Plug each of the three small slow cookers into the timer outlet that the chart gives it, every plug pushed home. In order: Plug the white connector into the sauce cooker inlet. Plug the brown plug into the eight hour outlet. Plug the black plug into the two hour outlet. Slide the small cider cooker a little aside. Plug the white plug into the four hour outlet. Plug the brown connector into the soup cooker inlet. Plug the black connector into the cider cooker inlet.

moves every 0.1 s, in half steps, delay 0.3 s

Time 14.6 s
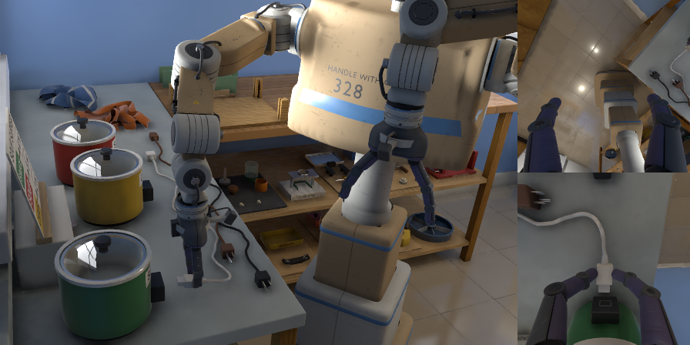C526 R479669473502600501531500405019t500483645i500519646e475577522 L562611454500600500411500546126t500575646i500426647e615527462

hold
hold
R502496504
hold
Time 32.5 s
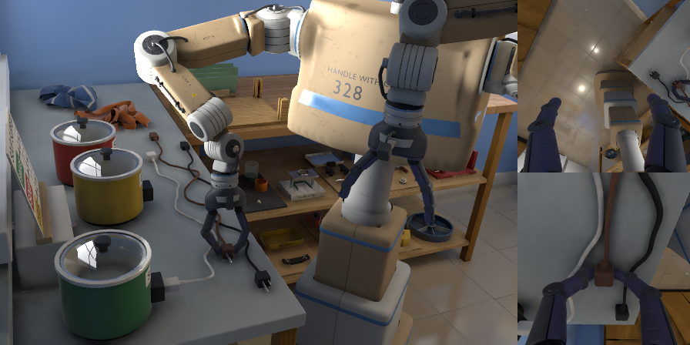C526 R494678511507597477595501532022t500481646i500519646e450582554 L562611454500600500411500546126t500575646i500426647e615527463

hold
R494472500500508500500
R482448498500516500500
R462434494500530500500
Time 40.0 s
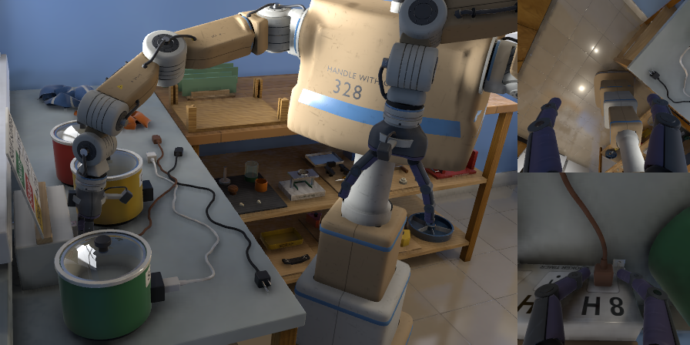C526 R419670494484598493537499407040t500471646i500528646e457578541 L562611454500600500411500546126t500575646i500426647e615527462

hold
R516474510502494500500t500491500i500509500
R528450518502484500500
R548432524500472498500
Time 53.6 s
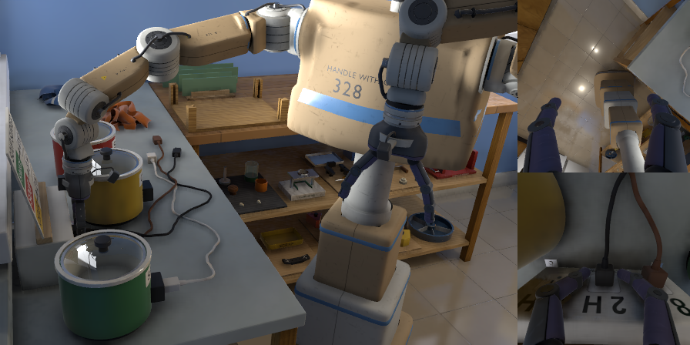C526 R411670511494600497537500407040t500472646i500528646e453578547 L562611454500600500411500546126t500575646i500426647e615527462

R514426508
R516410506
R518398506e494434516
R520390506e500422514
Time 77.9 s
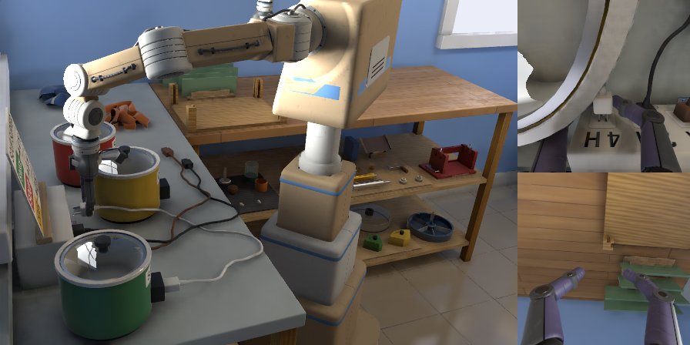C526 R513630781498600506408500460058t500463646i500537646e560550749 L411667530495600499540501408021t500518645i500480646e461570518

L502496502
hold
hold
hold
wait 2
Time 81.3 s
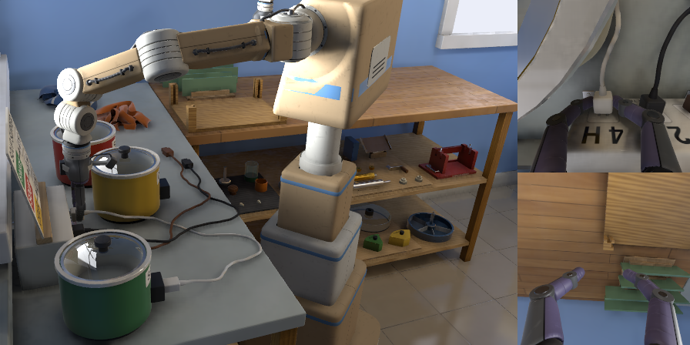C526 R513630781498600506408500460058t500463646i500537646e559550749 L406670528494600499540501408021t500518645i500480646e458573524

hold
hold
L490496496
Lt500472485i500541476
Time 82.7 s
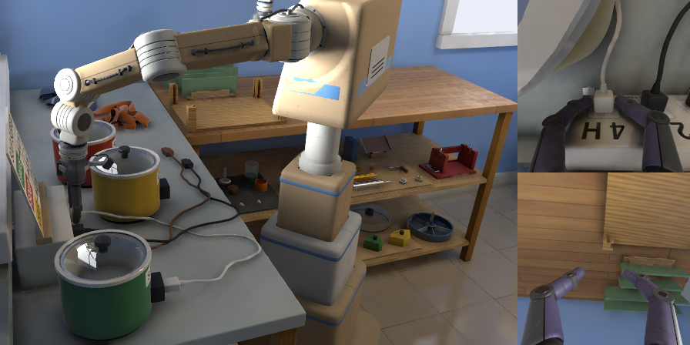C526 R513630781498600506408500460058t500463646i500537646e560550749 L404670528493600499540501409039t500528646i500473647e458573525

hold
hold
L504494502t500501500i500499500
L504476508t500509500i500491500
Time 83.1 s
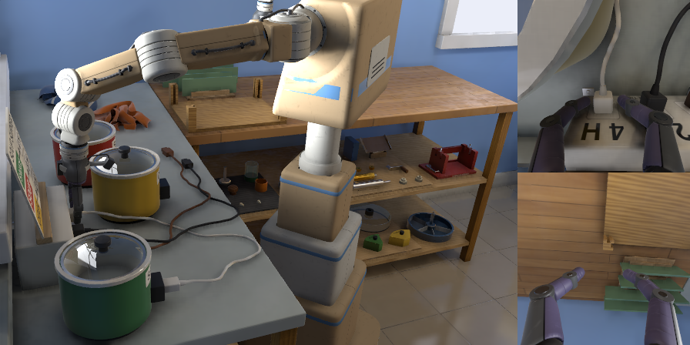C526 R513630781498600506408500460058t500463646i500537646e560550749 L405670528493600498540501408041t500529646i500472647e458573524

L502456516
L500436524
L500426532
L504414546500502498500e494454518
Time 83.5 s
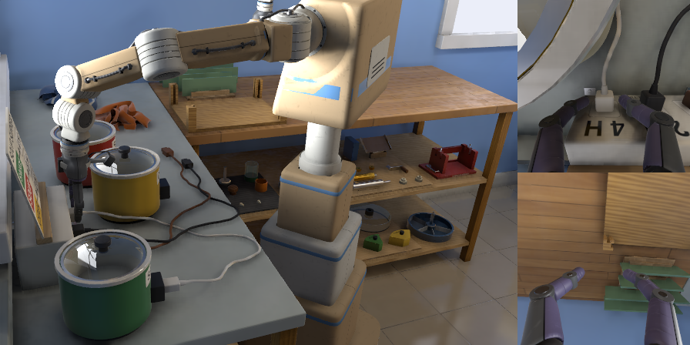C526 R513630781498600506408500460058t500463646i500537646e560550749 L405665530493600499540502409052t500535646i500466647e458571523

L506406562500504498500e492446522
L511412582500506498500
L517426602500510498500
L523450616500514498500e484462556
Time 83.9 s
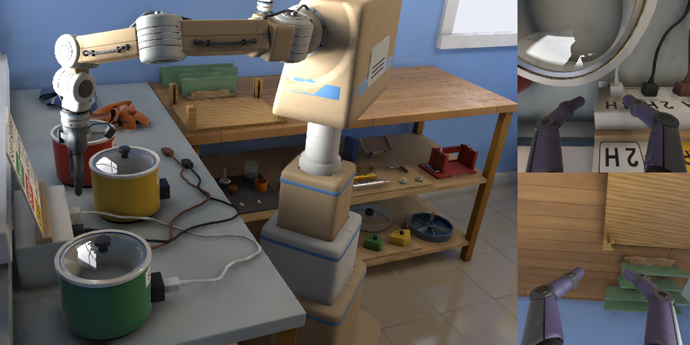C526 R513630781498600506408500460058t500463646i500537646e560550749 L404649539493600499539502408058t500538646i500463647e458561524

L529472624500516498500
L535490624500520498500
L537502622500526498500e483488572
L541508622500536500500e485488578
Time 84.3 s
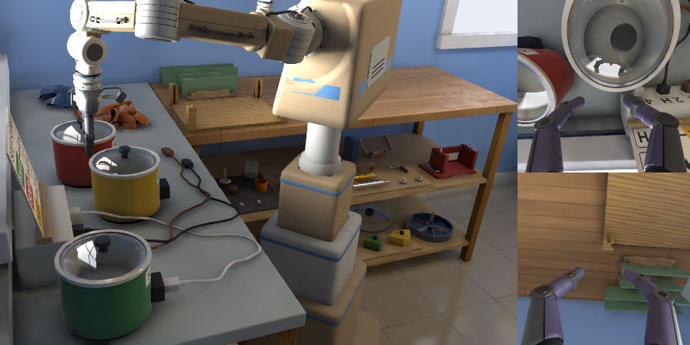C526 R513630781498600506408500460058t500463646i500537646e560550749 L408638562493600499531501405058t500538646i500463647e455554533

L545512620502546500500e489492576
L551520612502556498500
L557528610500566498500
L559536608500568500500
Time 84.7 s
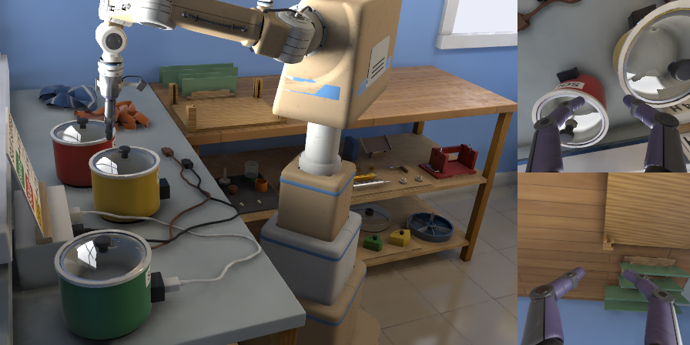C526 R513630781498600506408500460058t500463646i500537646e560550749 L416639588493600500506500400058t500538646i500463647e453551548

L559538604502566500500
L559540602502564500500
L557544600500560500500
L553544596500554500500
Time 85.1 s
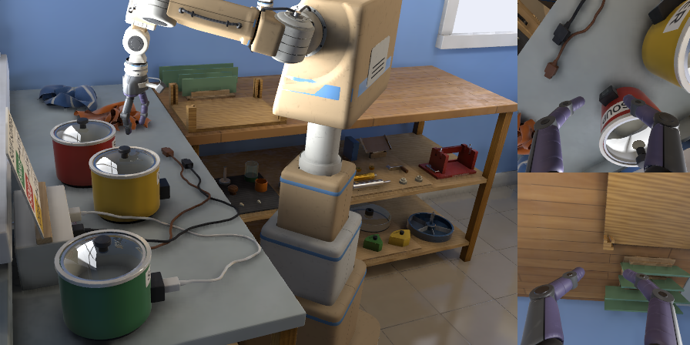C526 R513630781498600506408500460058t500463646i500537646e560550749 L428647612495600502459500409058t500538646i500463647e452554565

L549540588502550500500
L539530568502538500500
L528520544502526500500
L516510522502514500500
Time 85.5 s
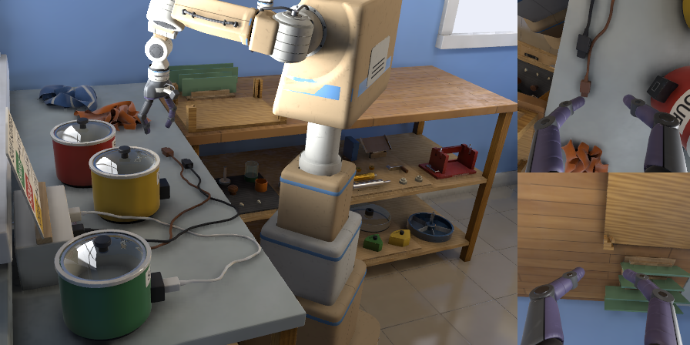C526 R513630781498600506408500460058t500463646i500537646e560550749 L438655630496600503429500429058t500538646i500463647e454559579

hold
hold
hold
hold
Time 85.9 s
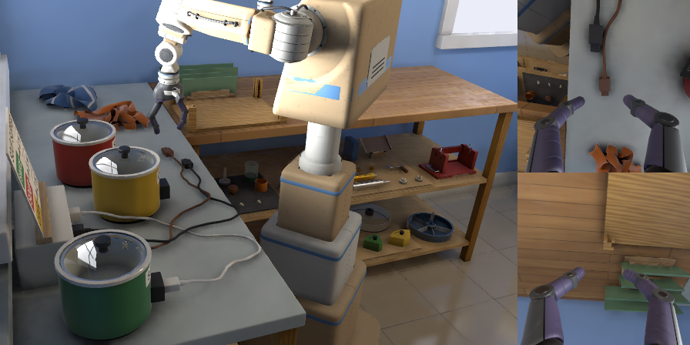C526 R513630781498600506408500460058t500463646i500537646e560550749 L443660639497600504418500443058t500538646i500463647e458563590

hold
L498496494
hold
hold
hold
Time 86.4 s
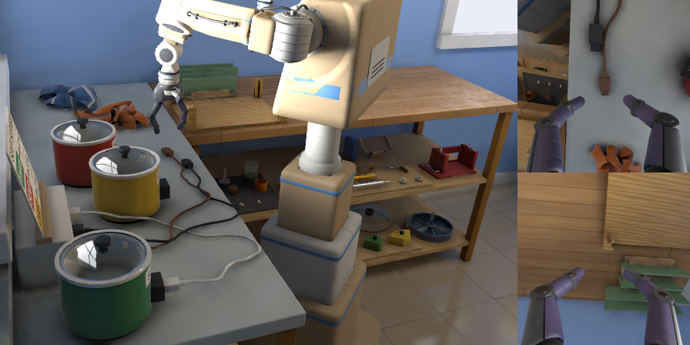C526 R513630781498600506408500460058t500463646i500537646e560550749 L443660639497600505418500442058t500538646i500463647e458563589

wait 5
L502522496t500495500i500505500
L502548496500502502500
L502562496t500495500i500505500
L500566494t500495500i500505500
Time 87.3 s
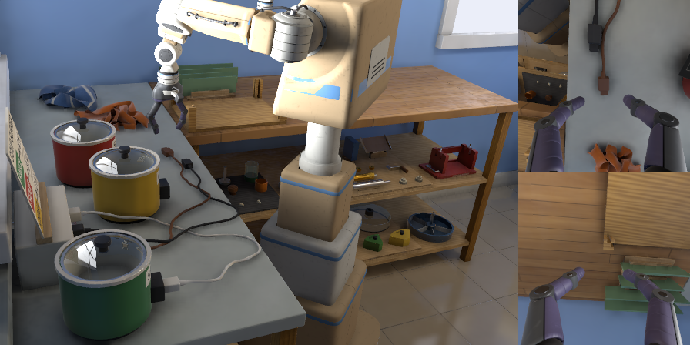C526 R513630781498600506408500460058t500463646i500537646e560550749 L442661639497600504418500442057t500537646i500464647e458564589

L500560496t500495500i500505500
L502548496t500495500i500505500
L504526496t500495500i500505500
Lt500495500i500505500
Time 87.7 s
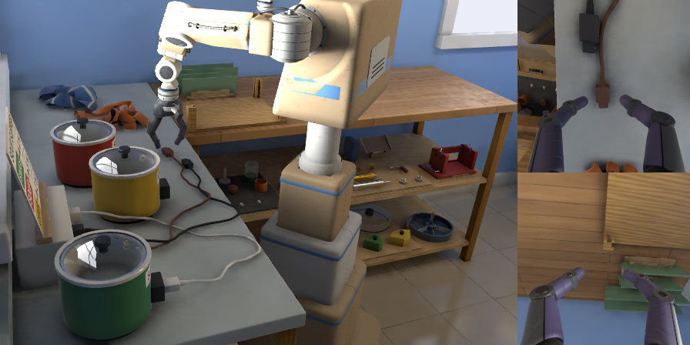C526 R513630781498600506408500460058t500463646i500537646e560550749 L442675639497600504418500443044t500530646i500470647e460574592

L502498498t500495500i500505500
Lt500495500i500505500
Lt500495500i500505500
Lt500495500i500505500
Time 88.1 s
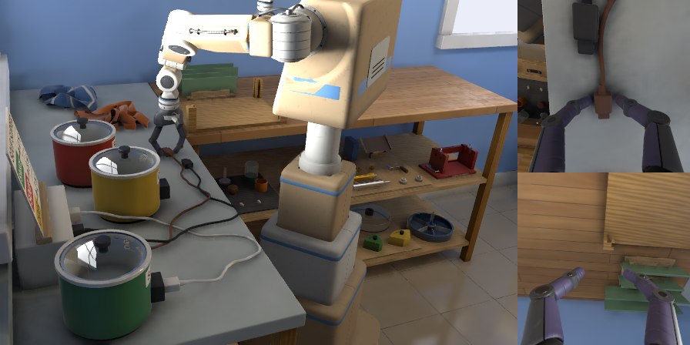C526 R513630781498600506408500460058t500463646i500537646e560550749 L442679639497600504418500443032t500524646i500475647e461577593

Lt500495500i500505500
Lt500499500i500502500
Lt500489496i500518493
Lt500478490i500534483
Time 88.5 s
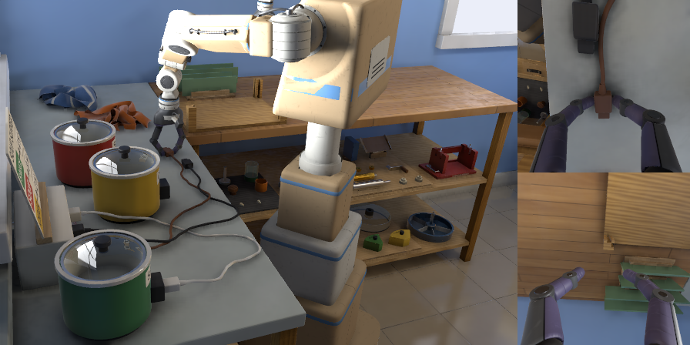C526 R513630781498600506408500460058t500463646i500537646e560550749 L442679639497600504418500443023t500519646i500479647e461577593

Lt500471484i500542474
L502496496
Lt500470484i500541475
Lt500471485
Li500542475
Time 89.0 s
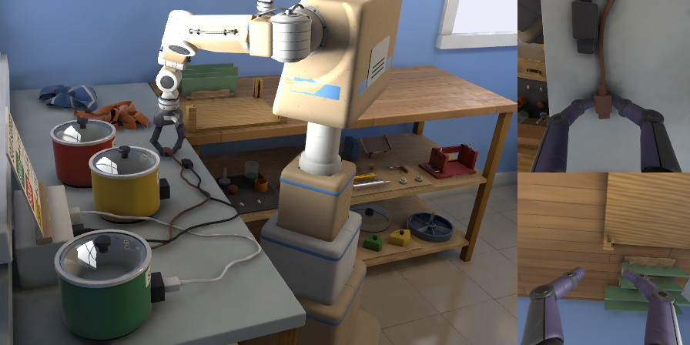C526 R513630781498600506408500460058t500463646i500537646e560550749 L442679639497600504418500443019t500517645i500482646e461577593

L500494496500498500500
L494478488500482500500
L488460478500464500500
L484446466500444500500e482468472
L486438460500432500500
L486440458500426498500
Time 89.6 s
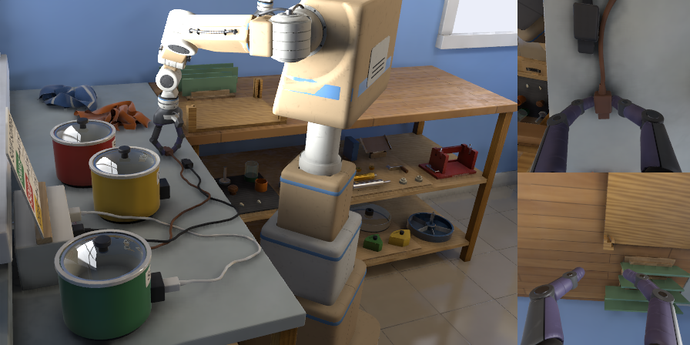C526 R513630781498600506408500460058t500463646i500537646e560550749 L441676638496600504423499436019t500517645i500482646e459575590

L486450456500426498500
L484464452500426498500
L484480448498426500500
L480506442498426500500
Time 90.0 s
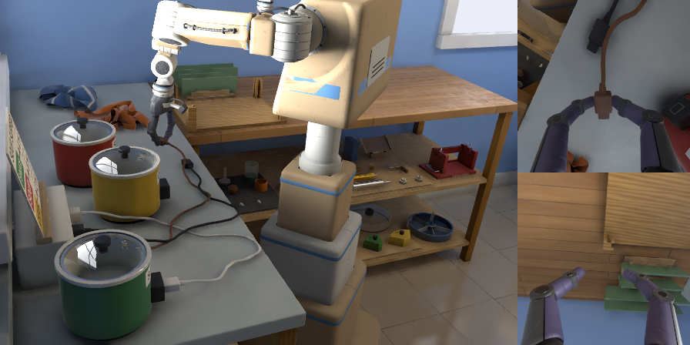C526 R513630781498600506408500460058t500463646i500537646e560550749 L438664630494600502463500407019t500517645i500482646e455568581

L474526442500432500500
L476538450500446498500e498524482
L480538464500464500500e500524496
L490522482500482500500
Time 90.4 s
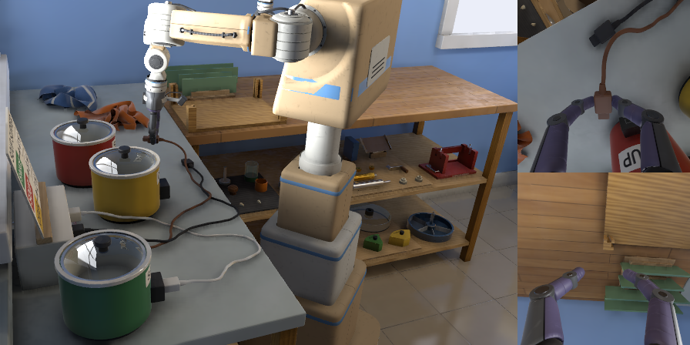C526 R513630781498600506408500460058t500463646i500537646e560550749 L433663619494600499515500401019t500517645i500482646e452571573

L498508492
hold
hold
hold
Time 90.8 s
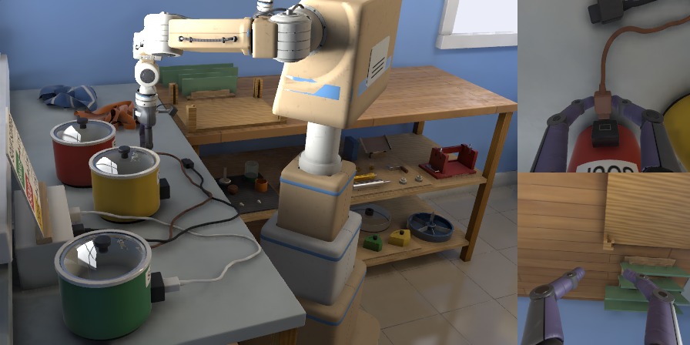C526 R513630781498600506408500460058t500463646i500537646e560550749 L430669613496600498538499407019t500517645i500482646e452574571

hold
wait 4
L490498492502500500500
L478498488502500498500
L478498486502498498500
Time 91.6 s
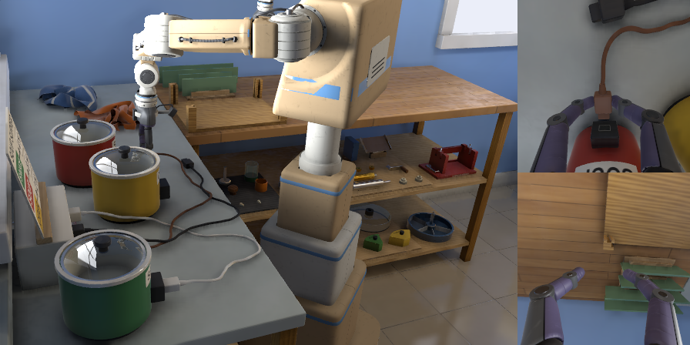C526 R513630781498600506408500460058t500463646i500537646e560550749 L430669613495600498538499407019t500517645i500482646e452575571

L484498490
L486498490502500500500
L488498492
L488496490
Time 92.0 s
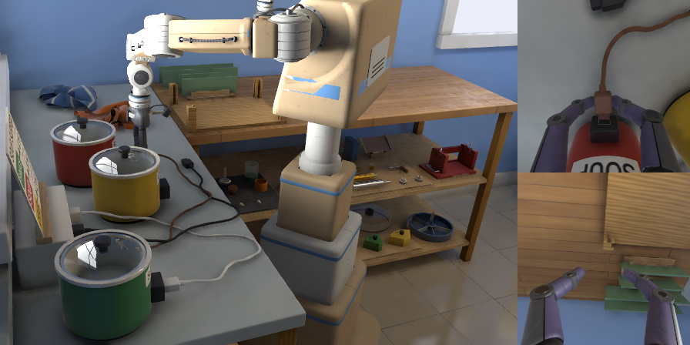C526 R513630781498600506408500460058t500463646i500537646e560550749 L425670612496600499538500408019t500517645i500482646e452575571

L490496492
L494496494
hold
hold
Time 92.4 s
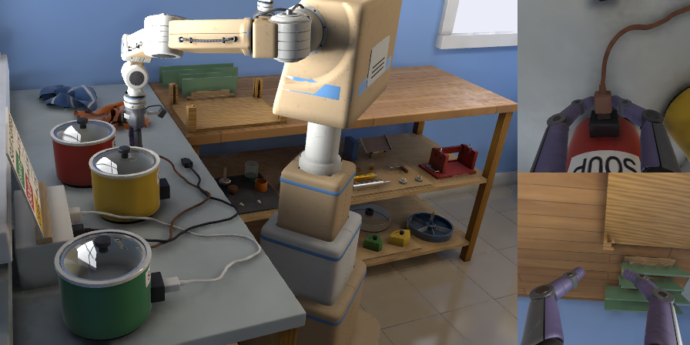C526 R513630781498600506408500460058t500463646i500537646e560550749 L423670611497600499538501407019t500517645i500482646e452575571

L484498490
L472496484
L476496486
hold
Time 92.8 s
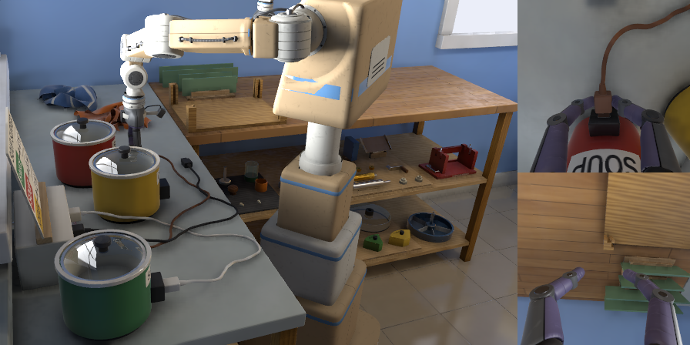C526 R513630781498600506408500460058t500463646i500537646e560550749 L422670610497600499538500407019t500517645i500482646e452575571

hold
hold
L494496494t500485494i500523490
L500496496t500501500i500501500
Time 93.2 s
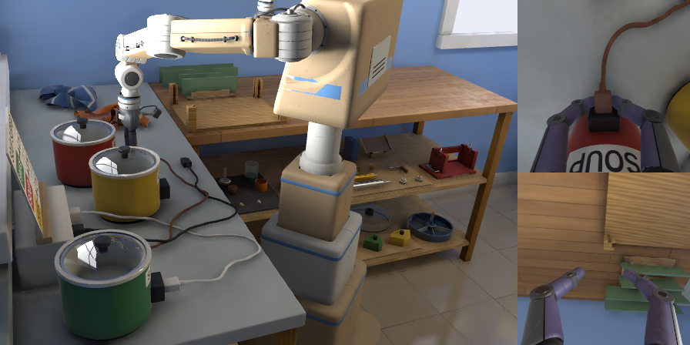C526 R513630781498600506408500460058t500463646i500537646e559550749 L420670609498600499538500407019t500517645i500482646e453576572

Lt500502500i500498500
L500496496t500504500i500496500
Lt500508500i500492500
Lt500509500i500492500
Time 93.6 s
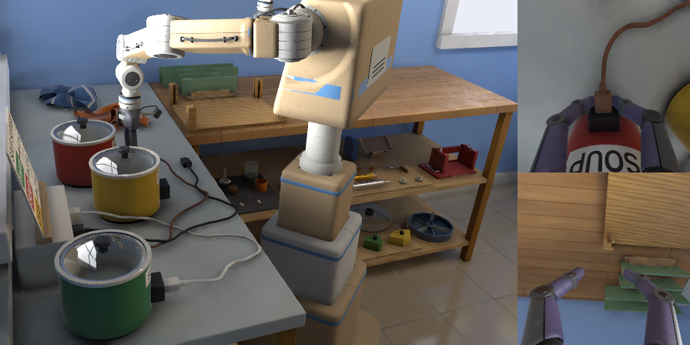C526 R513630781498600506408500460058t500463646i500537646e559550749 L420670609497600499538501407023t500519646i500480647e452575572

Lt500506500i500494500
Li500498500
L504498498
L506498498
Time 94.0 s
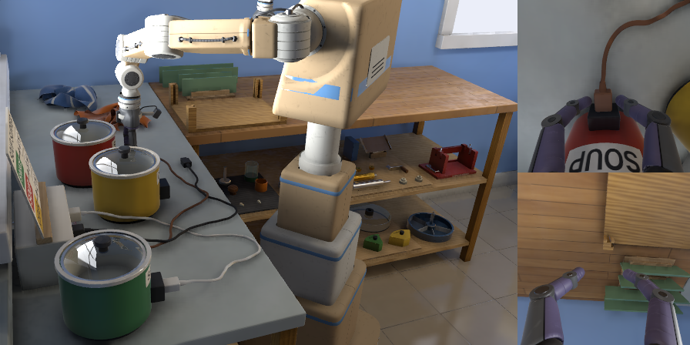C526 R513630781498600506408500460058t500463646i500537646e560550749 L420670609496600499538501408039t500528646i500472647e452575572

hold
hold
hold
L516476500500518500500t500509500i500491500
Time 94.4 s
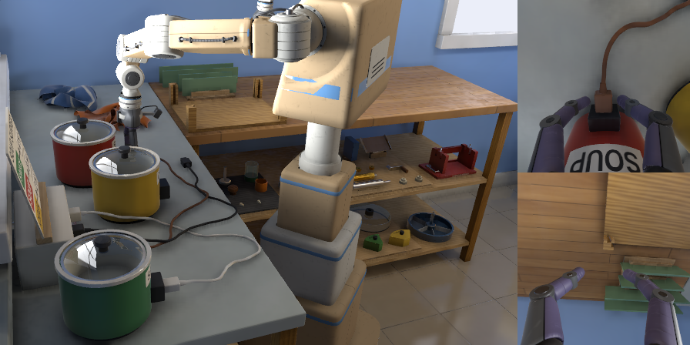C526 R513630781498600506408500460058t500463646i500537646e560550749 L420670610496600499538501408040t500528646i500472646e452575572

L534454506500538500500
L550448512500558500500
L564456517500574500500
Re490500496 L570470519498584500500e500464498
L574480519498588500500e502470508
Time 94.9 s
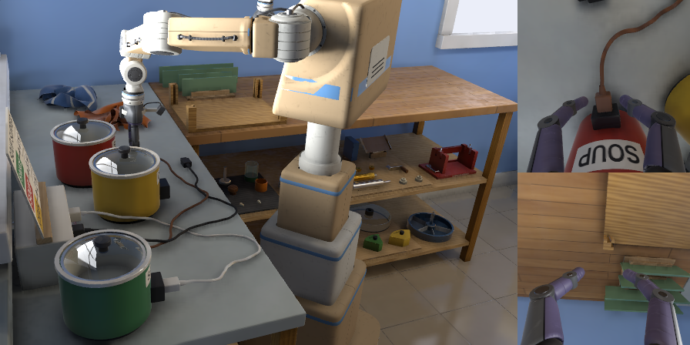C526 R513630781498600506408500460058t500463646i500537646e560550749 L424664611496600500520501402054t500536646i500465647e451569568

L576490521500588500500e504482512
L578496523500586500500e504486518
L578502523500584500500
L576502521500580500500
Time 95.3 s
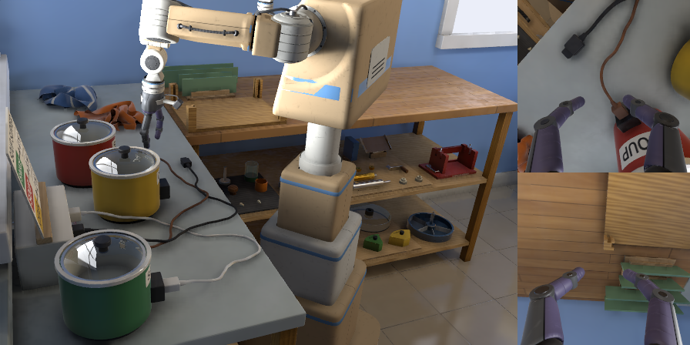C526 R513630781498600506408500460058t500463646i500537646e560550749 L439658616495600502461500408057t500537646i500463646e451563567

L562504518500560498500
L546504512500542498500
L528502506502524498500
hold
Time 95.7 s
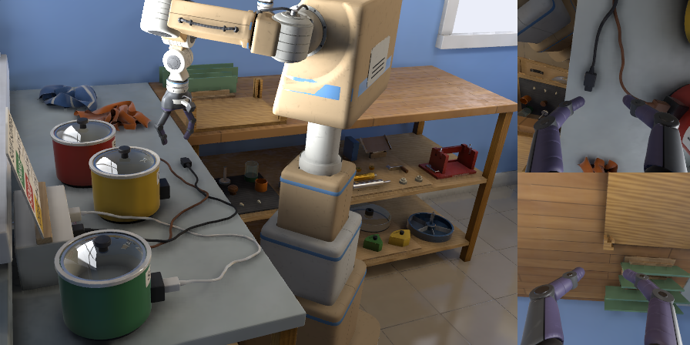C526 R513630781498600506408500460058t500463646i500537646e560550749 L454659621496600504416499445057t500537646i500463646e452562572

hold
L500498496500498500500
hold
hold
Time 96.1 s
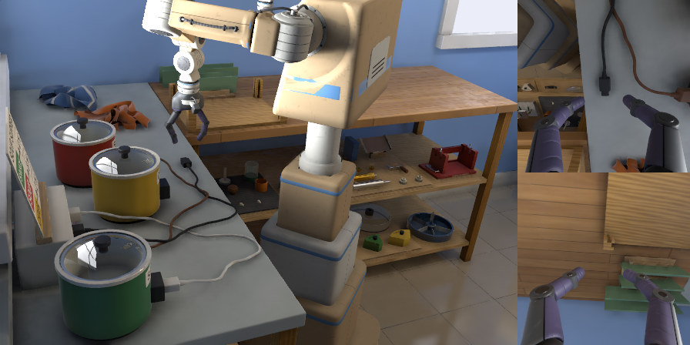C526 R513630781498600506408500460058t500463646i500537646e560550749 L459660622498600505409500458057t500537646i500463646e452562573

hold
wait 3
L500520498t500496500i500505500
L498544496500502500500
L498560496t500495500i500505500
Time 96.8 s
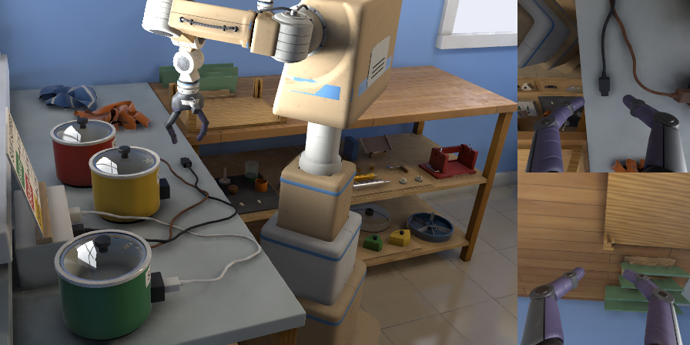C526 R513630781498600506408500460058t500463646i500537646e560550749 L459660622498600505409500458057t500537646i500463646e452562573

L500564496t500496500i500505500
L502560496t500496500i500505500
L500546496t500496500i500505500
L500528496t500496500i500505500
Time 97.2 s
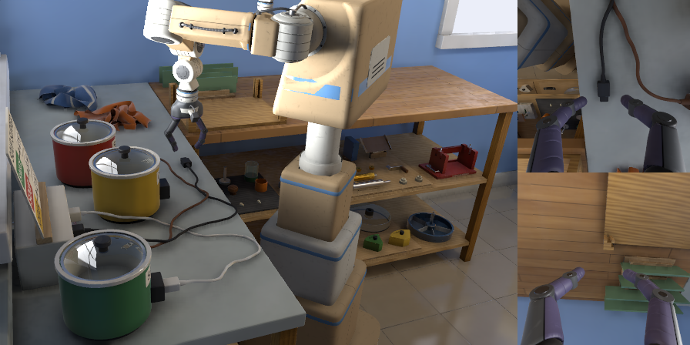C526 R513630781498600506408500460058t500463646i500537646e560550749 L458670622498600504409500458048t500533646i500468647e453571575

Lt500496500i500505500
Lt500496500i500505500
Lt500496500i500505500
Lt500496500i500505500
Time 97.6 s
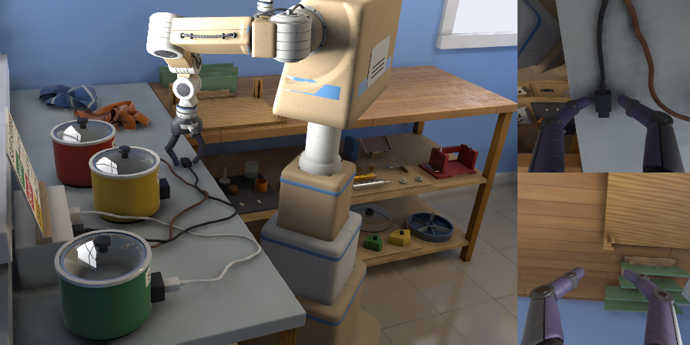C526 R513630781498600506408500460058t500463646i500537646e560550749 L458679622498600505409500458038t500528646i500473647e453576576

Lt500496500i500505500
Lt500496500i500505500
Lt500496500i500505500
Lt500500501i500502499
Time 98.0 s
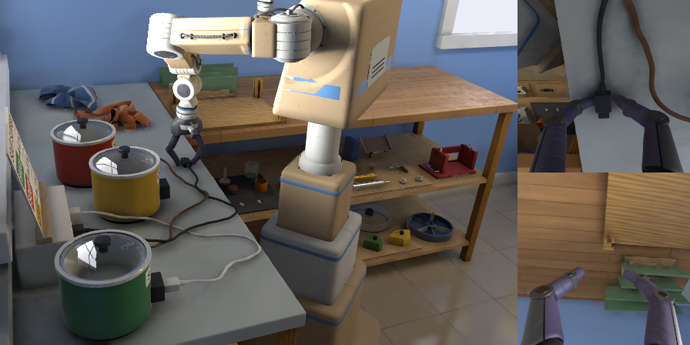C526 R513630781498600506408500460058t500463646i500537646e560550749 L458678622498600505409500458028t500523646i500479647e453576576

Lt500489496i500517493
Lt500478490i500533483
L500498498t500470484i500541475
hold
